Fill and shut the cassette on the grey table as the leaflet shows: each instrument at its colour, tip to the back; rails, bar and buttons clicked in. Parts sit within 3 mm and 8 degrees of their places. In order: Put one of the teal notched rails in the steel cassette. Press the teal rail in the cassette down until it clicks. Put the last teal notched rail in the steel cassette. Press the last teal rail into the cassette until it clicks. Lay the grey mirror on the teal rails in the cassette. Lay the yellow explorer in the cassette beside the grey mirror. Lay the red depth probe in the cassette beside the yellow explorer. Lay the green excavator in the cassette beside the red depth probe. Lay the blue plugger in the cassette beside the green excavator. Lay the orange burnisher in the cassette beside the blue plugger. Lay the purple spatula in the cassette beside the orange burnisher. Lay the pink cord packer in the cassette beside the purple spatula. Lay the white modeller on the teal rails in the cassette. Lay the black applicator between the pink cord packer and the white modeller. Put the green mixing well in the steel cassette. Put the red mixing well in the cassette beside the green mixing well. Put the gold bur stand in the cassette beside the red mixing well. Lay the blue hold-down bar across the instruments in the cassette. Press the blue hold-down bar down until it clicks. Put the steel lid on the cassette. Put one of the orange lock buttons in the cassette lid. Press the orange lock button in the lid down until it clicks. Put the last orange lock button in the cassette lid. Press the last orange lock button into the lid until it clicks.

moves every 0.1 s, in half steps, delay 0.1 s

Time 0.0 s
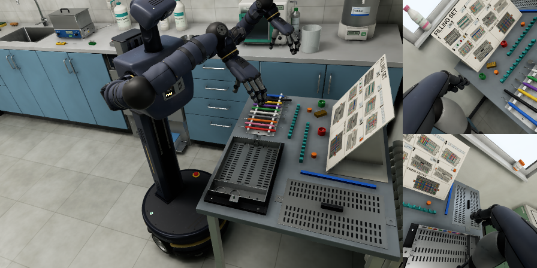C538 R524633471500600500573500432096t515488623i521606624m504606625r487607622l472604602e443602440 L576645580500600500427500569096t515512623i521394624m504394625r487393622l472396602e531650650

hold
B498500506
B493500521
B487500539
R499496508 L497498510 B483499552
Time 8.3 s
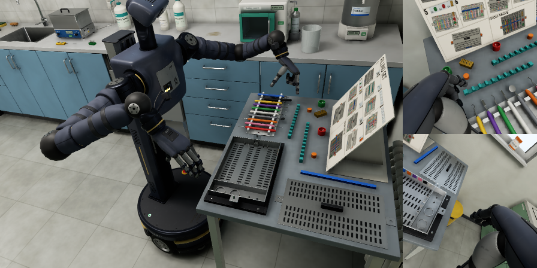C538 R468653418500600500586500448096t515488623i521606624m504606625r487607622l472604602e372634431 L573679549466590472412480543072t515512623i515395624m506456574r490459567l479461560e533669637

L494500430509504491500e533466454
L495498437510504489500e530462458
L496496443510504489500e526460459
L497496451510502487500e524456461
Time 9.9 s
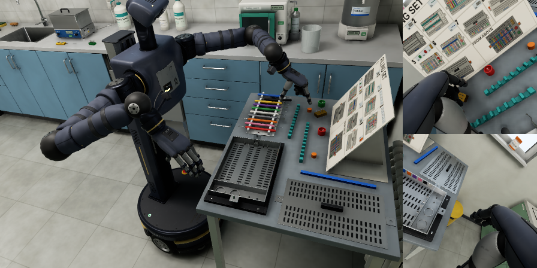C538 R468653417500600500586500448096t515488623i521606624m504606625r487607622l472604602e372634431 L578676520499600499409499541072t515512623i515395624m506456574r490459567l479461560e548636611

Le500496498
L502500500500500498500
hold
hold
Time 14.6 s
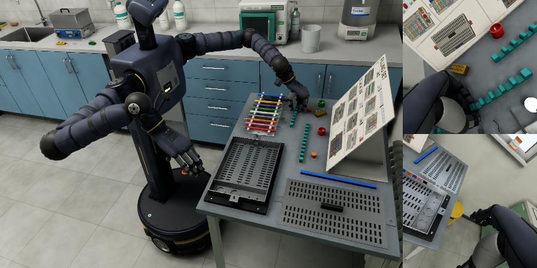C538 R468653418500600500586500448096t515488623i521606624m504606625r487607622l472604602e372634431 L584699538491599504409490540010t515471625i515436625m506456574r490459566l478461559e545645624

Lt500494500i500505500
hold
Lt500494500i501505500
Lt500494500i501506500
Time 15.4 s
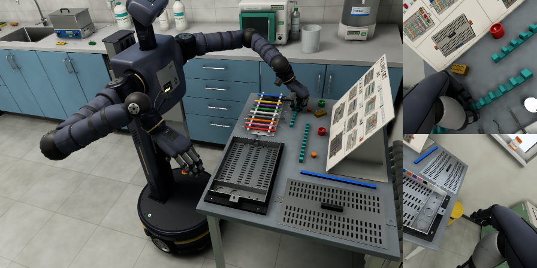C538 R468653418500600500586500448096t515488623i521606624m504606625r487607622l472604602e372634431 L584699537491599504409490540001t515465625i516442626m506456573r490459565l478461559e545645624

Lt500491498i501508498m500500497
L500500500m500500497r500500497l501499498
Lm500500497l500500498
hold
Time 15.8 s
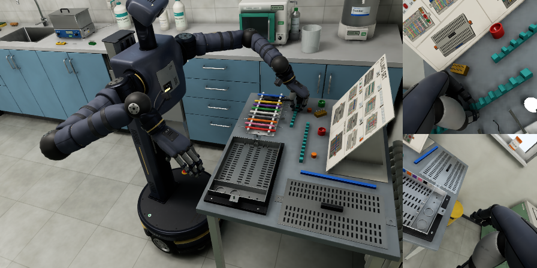C538 R468653418500600500586500448096t515488623i521606624m504606625r487607622l472604602e372634431 L584699537491599504409490540000t515464625i516442626m506456570r490459562l479460556e545645624

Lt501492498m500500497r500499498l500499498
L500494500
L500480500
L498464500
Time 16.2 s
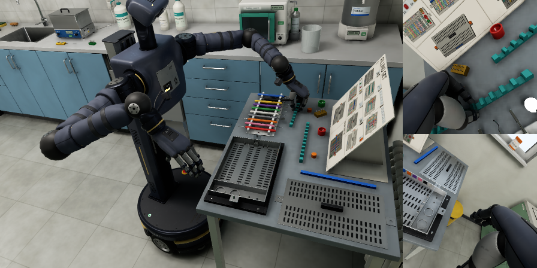C538 R468653418500600500586500448096t515488623i521606624m504606625r487607622l472604602e372634431 L584698537491599504409490540001t515464625i516442626m506456567r490459560l479459554e545645624

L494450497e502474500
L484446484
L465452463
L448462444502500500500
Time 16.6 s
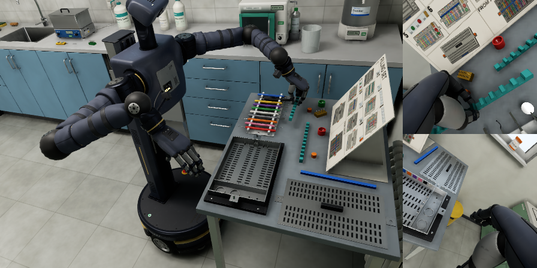C538 R468653418500600500586500448096t515488623i521606624m504606625r487607622l472604602e372634431 L582688535491599504409490540000t515464625i516442626m506456567r490459560l479459554e546641623

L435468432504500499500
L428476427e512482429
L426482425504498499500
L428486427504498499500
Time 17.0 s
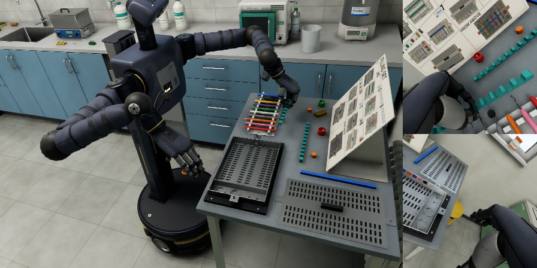C538 R468653418500600500586500448096t515488623i521606624m504606625r487607622l472604602e372634431 L565681518492599507409490539000t515464625i516442626m506456567r490459560l479459554e548637606

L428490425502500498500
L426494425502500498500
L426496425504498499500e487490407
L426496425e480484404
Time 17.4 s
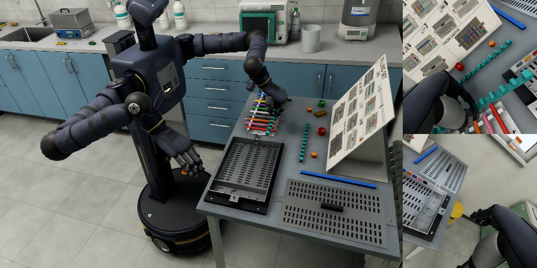C538 R468653418500600500586500448096t515488623i521606624m504606625r487607622l472604602e372633431 L549680501493599509408490538000t515464625i516442626m506456567r490459560l479459554e547635586

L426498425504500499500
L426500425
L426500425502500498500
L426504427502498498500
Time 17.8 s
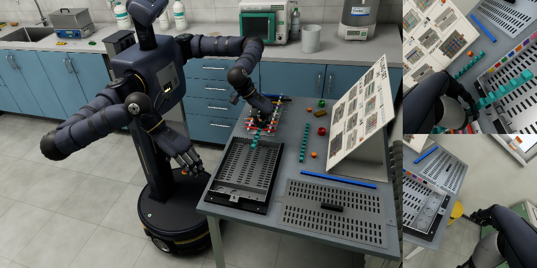C538 R468653417500600500586500448096t515488623i521606624m504606625r487607622l472604602e372634431 L534680487494599512408490538000t515464625i516442626m506456567r490459560l479459554e542634570

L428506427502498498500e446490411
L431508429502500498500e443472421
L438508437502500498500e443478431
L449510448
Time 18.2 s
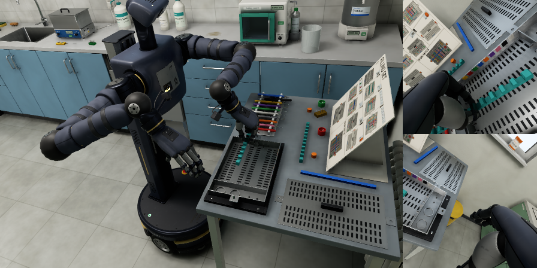C538 R468653417500600500586500448096t515488623i521606624m504606625r487607622l472604602e372634431 L517681469495599515407490536000t515464625i516442626m506456567r490459560l479459554e527630547

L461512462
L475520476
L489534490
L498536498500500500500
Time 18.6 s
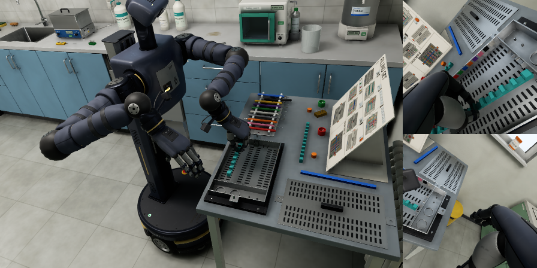C538 R468653417500600500586500448096t515488623i521606624m504606625r487607622l472604602e372634431 L511686463495599515407490536000t515464625i516442626m506456567r490459560l479459554e521633541

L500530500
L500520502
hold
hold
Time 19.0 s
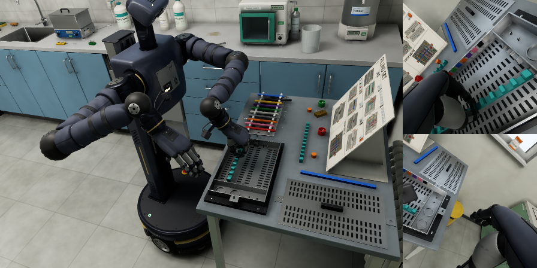C538 R468653417500600500586500448096t515488623i521606624m504606625r487607622l472604602e372634431 L511691463495599515407490536000t515464625i516442626m506456567r490459560l479459554e521636540

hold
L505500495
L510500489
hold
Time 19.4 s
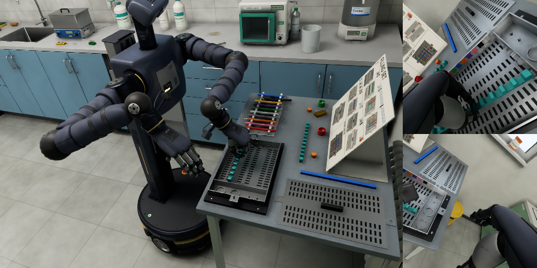C538 R468653418500600500586500448096t515488623i521606624m504606625r487607622l472604602e372634431 L512691462495599515407490536000t515464625i516442626m506456567r490459560l479459554e521636540

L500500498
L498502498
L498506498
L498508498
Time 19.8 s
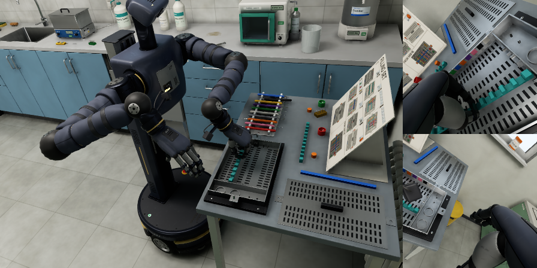C538 R468653418500600500586500448096t515488623i521606624m504606625r487607622l472604602e372634431 L512692461495599515407490536000t515464625i516442626m506456567r490459560l479459554e520637539

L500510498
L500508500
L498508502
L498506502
